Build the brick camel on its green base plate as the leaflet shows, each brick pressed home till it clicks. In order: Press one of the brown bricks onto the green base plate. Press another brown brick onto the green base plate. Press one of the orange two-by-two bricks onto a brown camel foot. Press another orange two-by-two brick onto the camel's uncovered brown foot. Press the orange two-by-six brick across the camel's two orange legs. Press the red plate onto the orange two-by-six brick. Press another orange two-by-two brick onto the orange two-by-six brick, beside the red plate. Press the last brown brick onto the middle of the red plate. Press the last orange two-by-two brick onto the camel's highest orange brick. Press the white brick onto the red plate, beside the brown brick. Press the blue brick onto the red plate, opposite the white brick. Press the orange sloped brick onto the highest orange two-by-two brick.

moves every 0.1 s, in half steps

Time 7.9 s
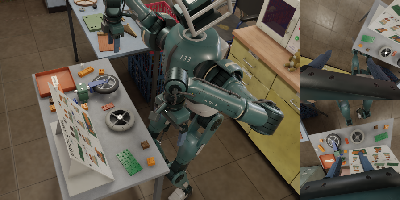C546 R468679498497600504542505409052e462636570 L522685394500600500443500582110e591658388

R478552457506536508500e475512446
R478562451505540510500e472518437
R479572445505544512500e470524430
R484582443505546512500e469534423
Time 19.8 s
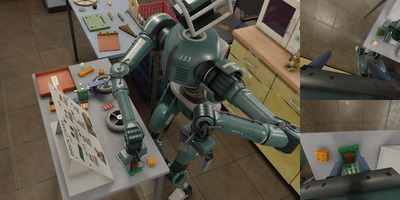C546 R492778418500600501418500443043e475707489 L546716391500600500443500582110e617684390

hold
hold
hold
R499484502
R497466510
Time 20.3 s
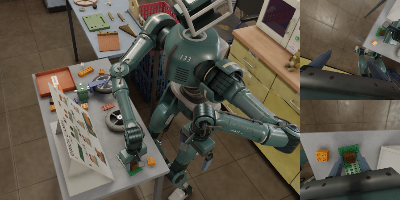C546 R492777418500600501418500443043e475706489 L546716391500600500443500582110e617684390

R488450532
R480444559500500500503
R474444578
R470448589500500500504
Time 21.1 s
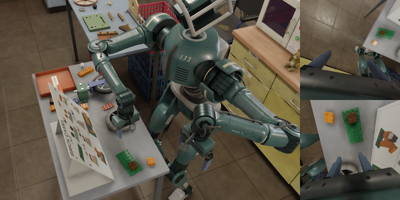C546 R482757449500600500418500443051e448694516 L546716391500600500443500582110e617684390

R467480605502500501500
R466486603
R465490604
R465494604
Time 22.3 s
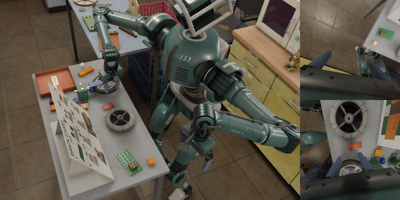C546 R461753515500600500417500444051e447690589 L546716391500600500443500582110e617684390

R468508603
R468510603
R466512603
R466514603
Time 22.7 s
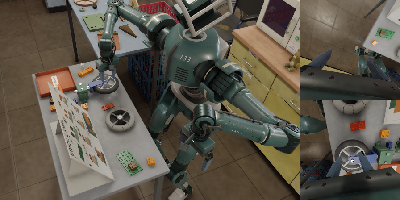C546 R455755534500600500417500444051e465690611 L546716391500600500443500582110e617684390

R466514603
R467516601
R470520595e575496542
R474522584e561500532
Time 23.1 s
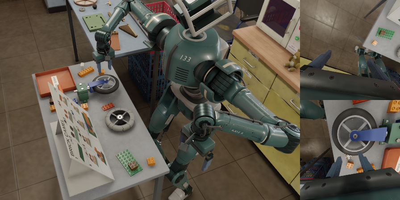C546 R447759558500600500417500444051e483689623 L546716391500600500443500582110e617684390

R481520561e538500518
R487514536e518500508
R493508515
R499504504
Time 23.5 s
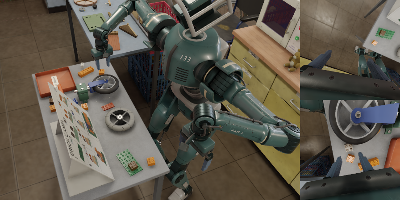C546 R445762567500600500417500444051e489689625 L546716391500600500443500582110e617684390

hold
hold
hold
R503512497
R506528494
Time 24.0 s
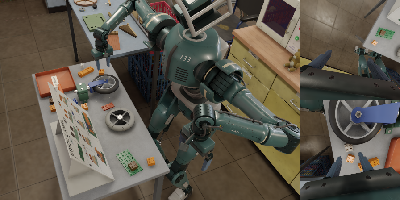C546 R445764567500600500417500444051e489689625 L546716391500600500443500582110e617684390

R506540494500502500500
R504546495
R503548497
R503546499
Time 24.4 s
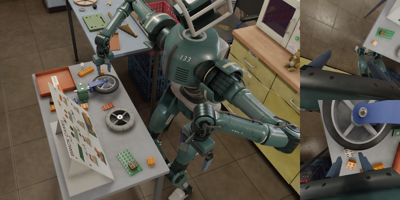C546 R446773566500600500417500445051e485689624 L546716391500600500443500582110e617684390

R500538500
R500528500
R500516500
hold
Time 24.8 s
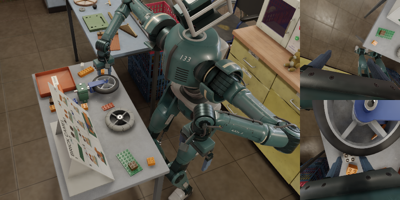C546 R446779566500600500417500445051e482689622 L546716391500600500443500582110e617684390

hold
R500498500501500498469
hold
R500500500
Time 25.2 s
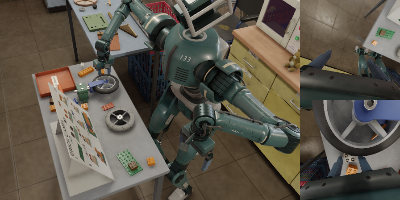C546 R446779566501600500417501445041e482689622 L546716391500600500443500582110e617684390

hold
hold
hold
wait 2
R494488498499502502500
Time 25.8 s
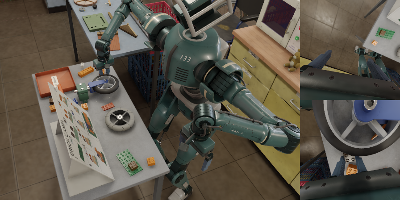C546 R446779566500600500417501445030e482689622 L546716391500600500443500582110e617684390

R484476497499506502500
R456470493500520500500
R429472486500532500500
R415468471500538500500
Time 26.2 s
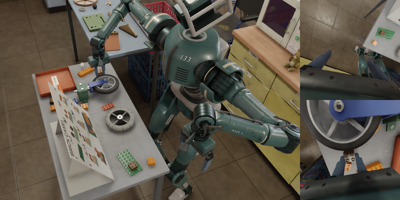C546 R437774565500600500410500456030e479690621 L546716391500600500443500582110e617684390

R419460456500536500500
R436446436500528500500
R457438424500520500500
R478436416
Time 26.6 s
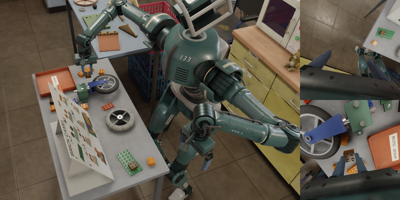C546 R424763552501600500403501477030e466691612 L546716391500600500443500582110e617684390

R494436412e450488453 Le500502500
R503434411e451482449
R507436410499496502500e454480446
R513440410500492500500
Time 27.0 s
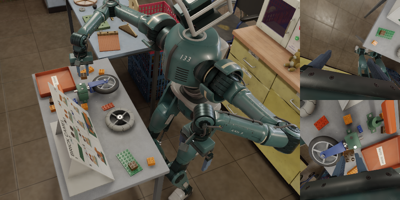C546 R424749533500600500403500476030e456688601 L546716391500600500443500582110e617684390

R515440411500490500500
R517442407500486500500
R517450405500482500500
R517468405500478500500
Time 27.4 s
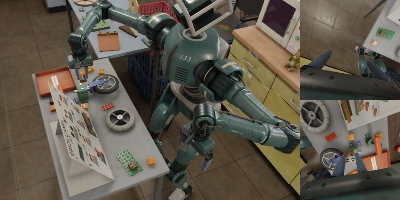C546 R427737514500600501406500467030e446684586 L546716391500600500443500582110e617684390

R518492409498474499500
R529522413498474499500e476494423
R541544414498480499500
R553552418500486500500
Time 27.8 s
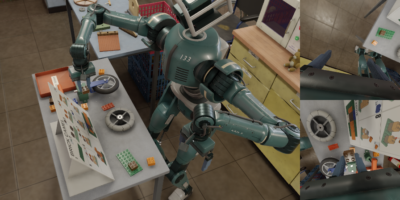C546 R433740495500600500413500451030e441682569 L546716391500600500443500582110e617684390

R559552420500490500500
R560548420498492499500
R562546421498494499500
R562542421498496499500
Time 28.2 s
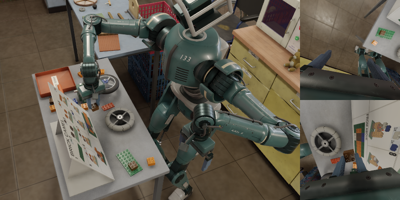C546 R445750478500600501416501446030e438687552 L546716391500600500443500582110e617684390

R565542420
R565540420500498500500
R565540420e521520406
R565540420498498499500e528518410
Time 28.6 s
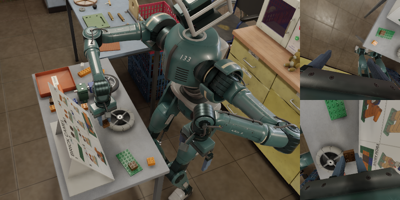C546 R459759460500600501417501444030e441692532 L546716391500600500443500582110e617684390

R564540422e533526414
R567540420497498501500e539526414
R564542423 Le497502501
R561536425
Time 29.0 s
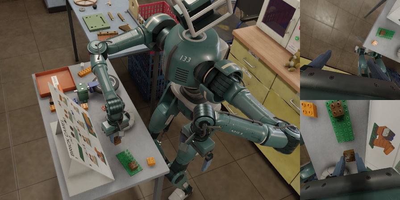C546 R473768443500600500418500443030e450697513 L546716391500600500443500582110e617684390

R556538436
R540532454
R522522471
R508510488
